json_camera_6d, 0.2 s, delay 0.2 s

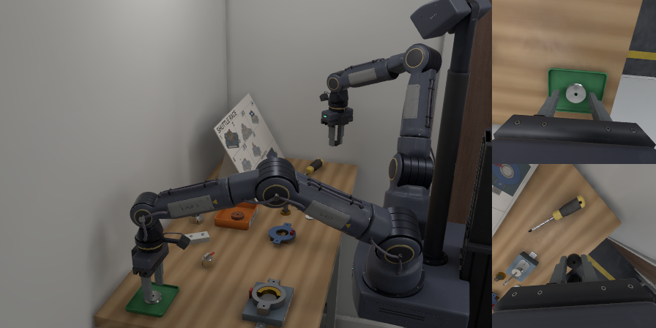R 325 -81 2027, 1 92 40, 84 -22 49, 26. L -233 312 1412, 0 91 40, -27 39 -88, 56. Base. Camera 1737, 0 -92 -40
{"right": {"position": [0.325, -0.081, 2.027], "rotation": [-0.538, -0.333, 0.774, 0.843, -0.221, 0.491], "gripper": 0.026}, "left": {"position": [-0.233, 0.312, 1.412], "rotation": [0.962, 0.106, -0.252, -0.273, 0.389, -0.880], "gripper": 0.056}, "base": [0.000, 0.000, 0.000]}

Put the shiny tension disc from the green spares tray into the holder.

{"right": {"position": [0.325, -0.081, 2.027], "rotation": [-0.538, -0.332, 0.774, 0.843, -0.220, 0.491], "gripper": 0.017}, "left": {"position": [-0.235, 0.327, 1.416], "rotation": [0.962, 0.106, -0.252, -0.273, 0.390, -0.880], "gripper": 0.056}, "base": [0.000, 0.000, 0.000]}
